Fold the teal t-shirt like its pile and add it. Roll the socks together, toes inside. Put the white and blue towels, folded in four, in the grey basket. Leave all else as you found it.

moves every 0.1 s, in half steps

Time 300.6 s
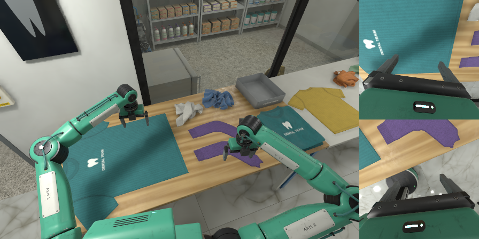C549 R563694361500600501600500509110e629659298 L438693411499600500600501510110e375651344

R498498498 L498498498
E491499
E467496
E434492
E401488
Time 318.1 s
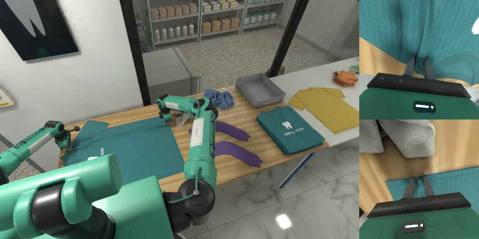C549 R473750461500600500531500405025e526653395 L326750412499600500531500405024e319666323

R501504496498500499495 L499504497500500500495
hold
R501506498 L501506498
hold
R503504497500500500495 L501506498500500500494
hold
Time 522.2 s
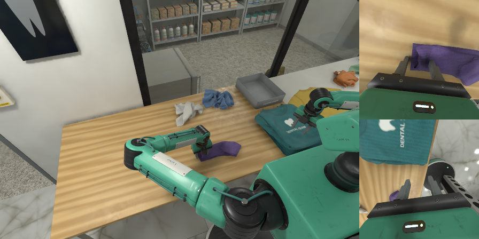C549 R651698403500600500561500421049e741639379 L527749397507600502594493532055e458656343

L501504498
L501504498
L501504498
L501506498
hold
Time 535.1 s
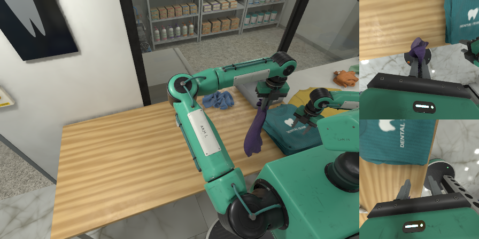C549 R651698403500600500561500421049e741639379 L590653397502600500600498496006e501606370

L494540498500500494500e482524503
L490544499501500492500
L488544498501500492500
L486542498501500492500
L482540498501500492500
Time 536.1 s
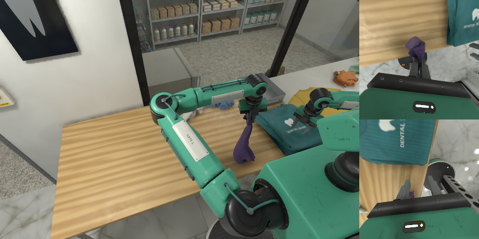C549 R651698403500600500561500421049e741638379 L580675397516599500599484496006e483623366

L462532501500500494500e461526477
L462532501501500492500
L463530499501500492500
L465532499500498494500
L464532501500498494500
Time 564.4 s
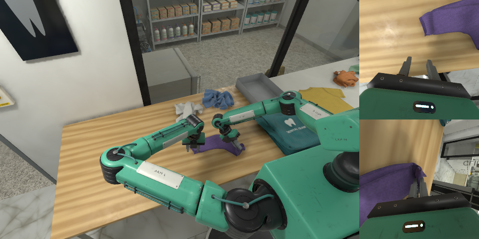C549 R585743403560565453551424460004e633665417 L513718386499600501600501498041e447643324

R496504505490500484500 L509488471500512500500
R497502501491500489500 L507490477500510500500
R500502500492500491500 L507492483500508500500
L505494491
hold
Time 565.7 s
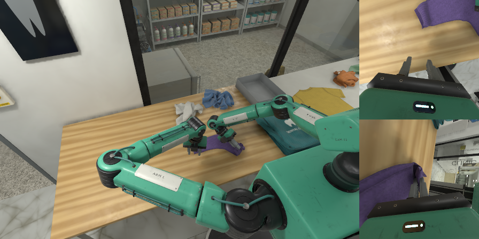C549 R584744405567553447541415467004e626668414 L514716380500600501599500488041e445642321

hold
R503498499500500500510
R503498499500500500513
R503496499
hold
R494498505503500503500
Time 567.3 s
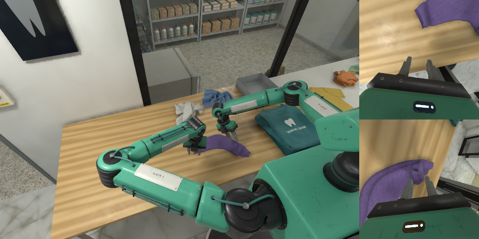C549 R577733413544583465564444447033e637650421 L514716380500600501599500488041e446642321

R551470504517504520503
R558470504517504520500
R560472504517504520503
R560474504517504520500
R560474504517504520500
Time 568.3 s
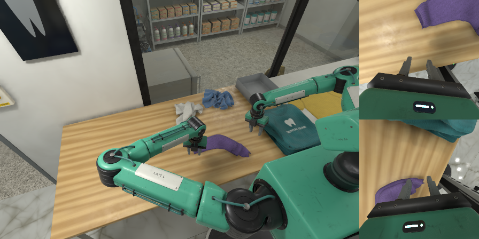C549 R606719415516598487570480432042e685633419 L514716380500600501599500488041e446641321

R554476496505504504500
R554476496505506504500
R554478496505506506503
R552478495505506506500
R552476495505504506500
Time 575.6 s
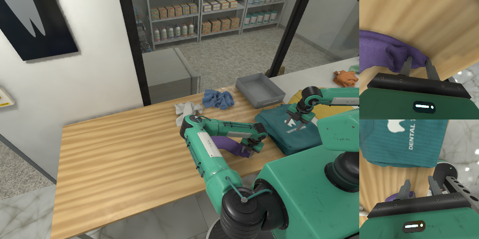C549 R649704413500600500561500421049e736633385 L594749400495600503581506442038e511664379

L499504497
L499504497
L499504497
L499504497
L499504497
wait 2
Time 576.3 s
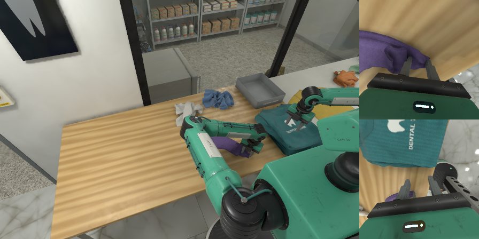C549 R649704413500600500561500421049e736633385 L594750400496600503581506442038e511665379

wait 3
L499504497500500500500
hold
hold
L497504497500500500496
L496504499
L494504500500500500495
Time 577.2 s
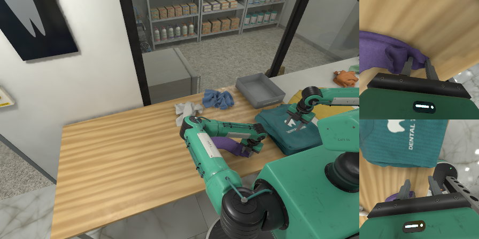C549 R649704413500600500561500421049e736633385 L594750400496600503581505442034e511665379

L494504500
L494504500499500502496
L494504500
L494504500502500501495
L491504501
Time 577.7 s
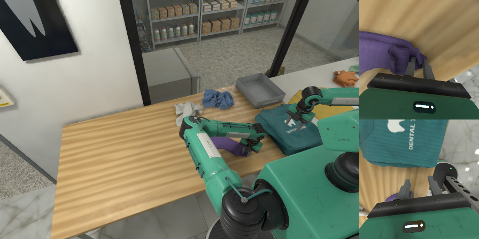C549 R649704413500600500561500421049e736633385 L593750401496600503581505442021e510665379

L492504499500500500496
L494504500
L494504500499500502495
L494504500
L494504500500500500497
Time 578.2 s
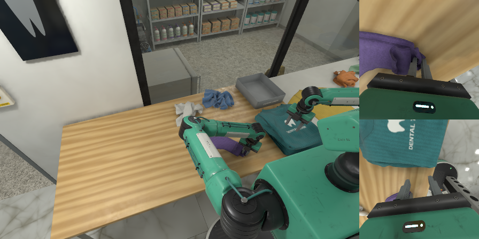C549 R649704413500600500561500421049e736633385 L593750401496600503581505442009e510665379

L491504501
L492504499500498500497
L494504500
L494504500
L494504500
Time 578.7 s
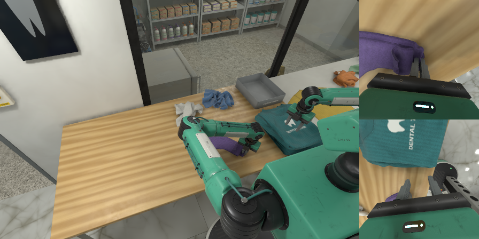C549 R649704413500600500561500421049e736633385 L592750402496600503582505442004e509665378

L494504500
hold
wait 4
L496496499499500497500
L496492499495500494500
L496486499492500491500
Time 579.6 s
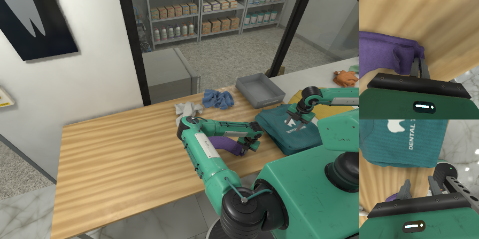C549 R649704413500600500561500421049e736633385 L591750402497600502582503442004e507665378

L496480501492500487500
L493480502490500484500
L492486504487500481500
L487492507486500479500
L485494508486500479500
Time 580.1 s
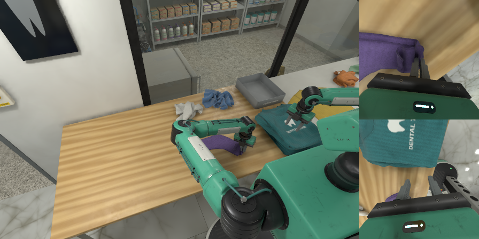C549 R649704413500600500561500421049e736633385 L589746404514599490580483443004e499667374

L482496511485500481500
L479496512486500479500
L479496512486500479500
L480496510486500479500
L480496510488500479500
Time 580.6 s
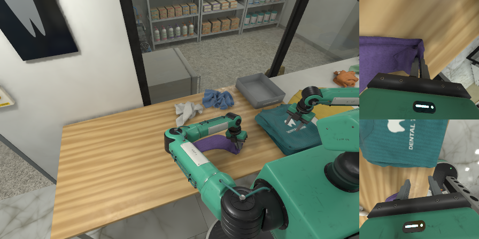C549 R649704413500600500561500421049e736633385 L584745407532592477575460447004e492673368

L480498510487498481500
L482498509485500481500
L482498509486500479500e497518491
L482496511486500479500e501520492
L482498509488500479500
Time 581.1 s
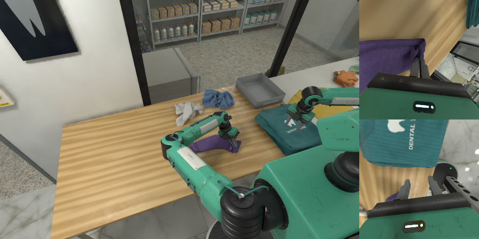C549 R649704413500600500561500421049e736633385 L579745410549580465565440454004e489679364

L482500509486500479500
L482500509485500481500
L485498508488500484500
L487498507490500486500
L491500503493500489500
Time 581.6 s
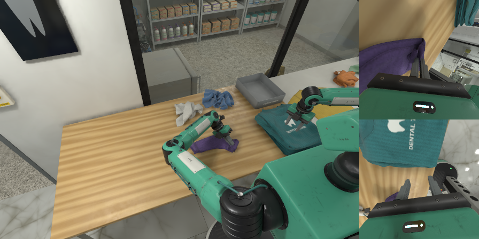C549 R649704413500600500561500421049e736633385 L575745413561565456554424462004e491686362

L493500502494500492500
L496498501497500495500
hold
hold
hold
L491498501499500497500
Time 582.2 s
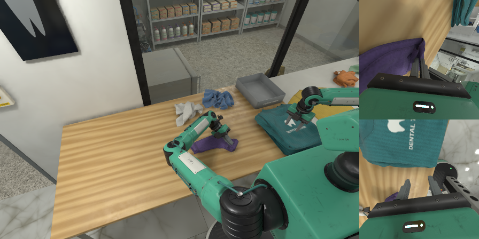C549 R649704413500600500561500421049e736633385 L575745414564562454550421464004e492687362

L486496504497500495500
L486494506495498494500
L487494507495498494505
L492494504
L498496499500500500507
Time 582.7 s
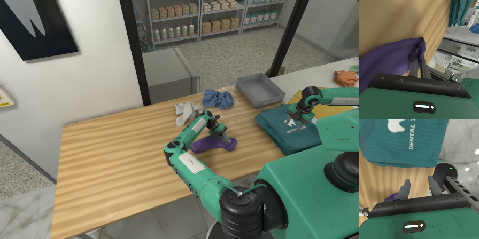C549 R649704413500600500561500421049e736633385 L572744416567557453547418467008e493688362

L501496498
L498498499
L491498503
L482498509
L474498515
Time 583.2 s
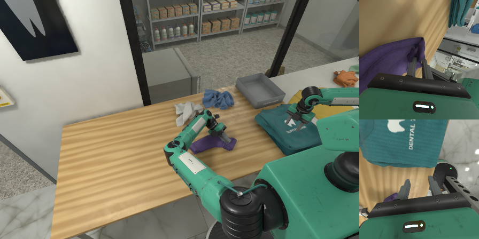C549 R649704413500600500561500421049e736633385 L570744417567558453547418467015e493687362

L469498518500500500503
L471494518503500505500
L474490515509500511504e493474510
L480480510514500517500e481462509
L482468509516502522504
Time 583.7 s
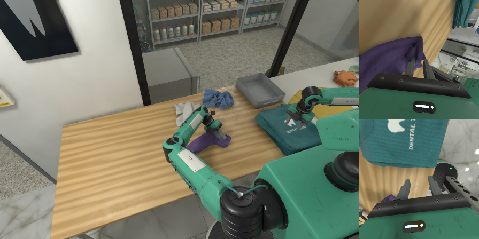C549 R649704413500600500561500421049e736633385 L563742422562565457553424463022e491682364

L486464506517500524500
L493466502517500524503
L499472497517500524500
L504476495517500524504
L509478490517500524500
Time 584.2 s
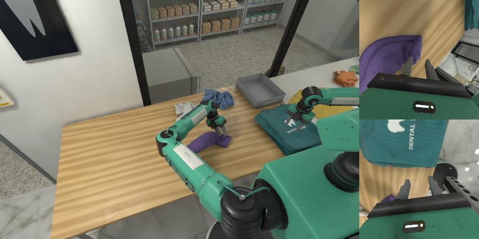C549 R649704413500600500561500421049e736633385 L562734423545584469569446452033e485670365

L515480486517500524504
L518482483517500524500
L520486483517500524504
L520490483517500524500e515462519
L520496483516500524500
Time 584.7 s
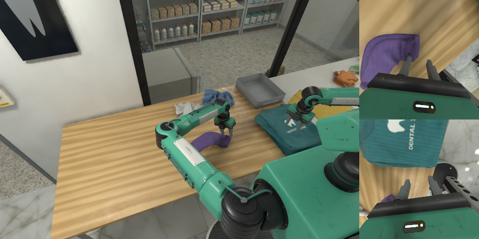C549 R649704413500600500561500421049e736633385 L567730420523596484579472445041e485660368

L520500483516500524500
L521500481517500524504
L521502481517500524500
L523504480517502524500
L521506481514502521500
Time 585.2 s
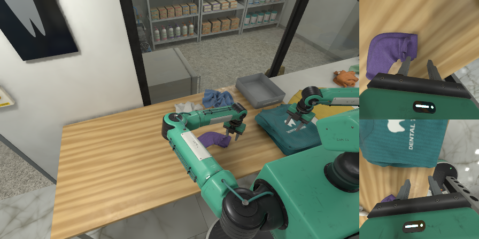C549 R649704413500600500561500421049e736633385 L573731415500600500582500442045e493653374

L517504485511500518500
L513504485510500514500
L510504488508500509503
hold
hold
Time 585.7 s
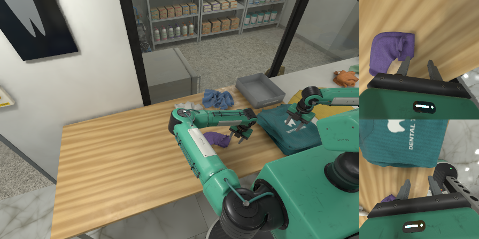C549 R649704413500600500561500421049e736633385 L576732413489599508581514443048e499651377

hold
hold
hold
L495500503501498503500
L489504509503496503500
L483506514503494505500
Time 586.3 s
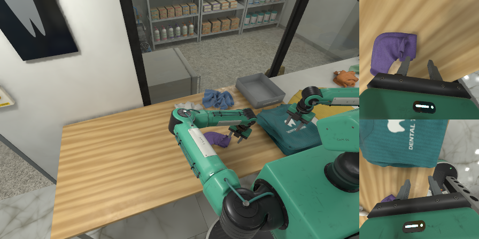C549 R649704413500600500561500421049e736633385 L575733414487599509582516445048e499651377

L479508519503492505497e504500501
L478514522505490506500e506502502
L476518522504488508500e508506502
L478522516504488508500e510510503
L484522510504490508500e511512504
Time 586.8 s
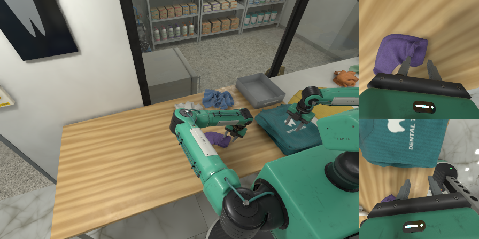C549 R649704413500600500561500421049e736633385 L569738420480597510586523454045e501652377

L490526505e513514504
L494530500502498501500
L494530498
L496526499502500501500
L498520499
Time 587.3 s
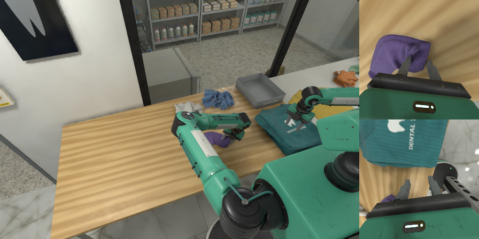C549 R648704413500600500561500421049e736633385 L568746421478597511586525456045e502656378

L499516497
hold
L499500497
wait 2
L499500497
L498502499
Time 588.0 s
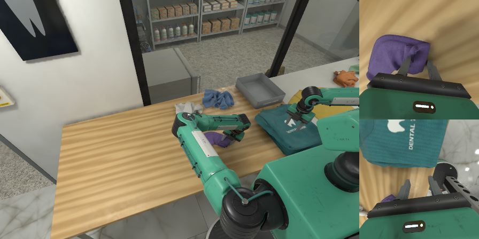C549 R649704413500600500561500421049e736633385 L568748421478597511586525456045e503658378

L498502499
L499502497
L497504497
L496504499
hold
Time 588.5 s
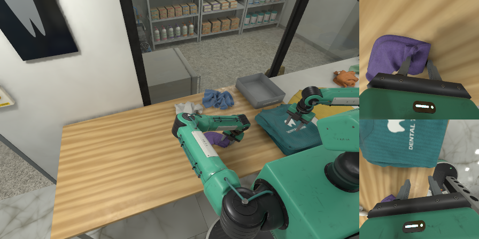C549 R649704413500600500561500421049e736633385 L567749421478597512586525456045e503658377

L499502497
hold
L499504497
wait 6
L497504497500500500495
L496502499
L494502500500500500490
hold
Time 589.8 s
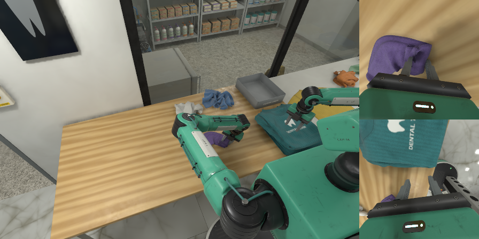C549 R649704413500600500561500421049e736633385 L567749422478597512586525456035e503659377

L496502499498500499494
L494502498
L494502498501500498495
hold
L496502499500500500494
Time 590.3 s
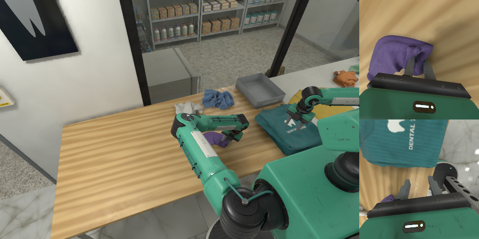C549 R649704413500600500561500421049e736633385 L566749422478597512586525456024e502658377

L496502501
L496502499498500499495
L494502498
L494502498501500498495
L496502501
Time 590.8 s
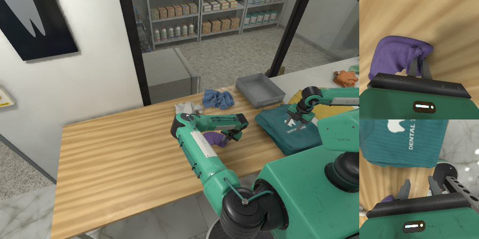C549 R649704413500600500561500421049e736633385 L565748422478597512586525456011e501658377

L496502499498502499496
L494502498
L494502500500500500500
hold
L494502498
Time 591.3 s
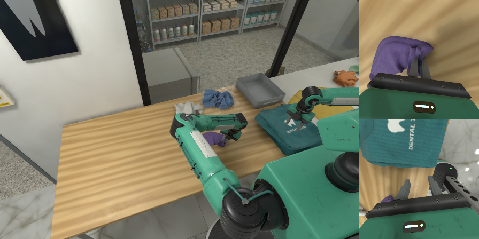C549 R649704413500600500561500421049e736633385 L564748423478597511586525456008e501658377

L496502499
hold
hold
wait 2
L499498497499500496500
L499498497496498492500
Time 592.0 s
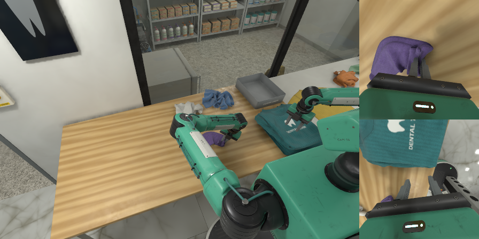C549 R649704413500600500561500421049e736633385 L564748423479597511586524456007e500658376

L496496499493498487500
L496492499493498483500
L496490499491496481500
L496488499488494477500
L496486499489496476500
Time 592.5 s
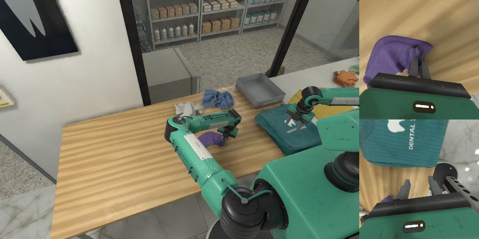C549 R649704413500600500561500421049e736633385 L564746423492600504590509457007e494660373

L494486500489496476500
L494488498489496476500
L494488498489494476500
L492488499491494476500
L491488501491494476500
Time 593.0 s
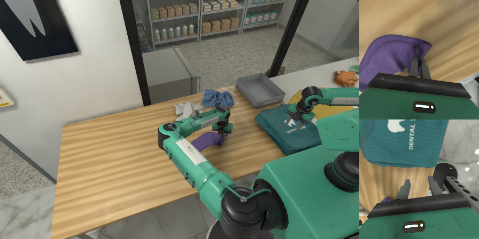C549 R649704413500600500561500421049e736633385 L562743424517598493591482462007e486664367

L491490501491492476500
L489488501493490475500e476516478
L487488500493490475500
L485488501493490477500
L485490501493492477500
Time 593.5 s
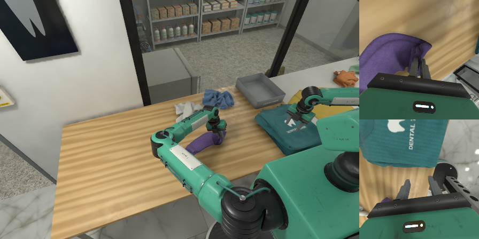C549 R649704413500600500561500421049e736633385 L560740424538592488587461471007e479669361

L485492501493492477500
L485492501493490477500
L483494501493490475500
L485494501493490475500
L485498502495490475500
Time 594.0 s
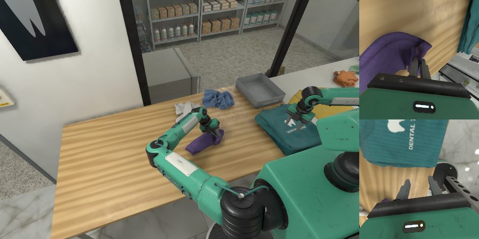C549 R649704413500600500561500421049e736633385 L555739425560579486577438483007e475676354

L485502502497490476500
L485506501497488476500
L485508501497490476500
L484510503497490476500
L487510502496490478500e504526487
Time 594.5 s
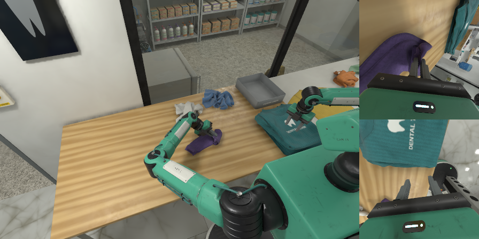C549 R649704413500600500561500421049e736633385 L551741427578562491562422492007e473685348

L489510501497492482500
L492506499498494487500
L494504498499496489500
hold
L499500497
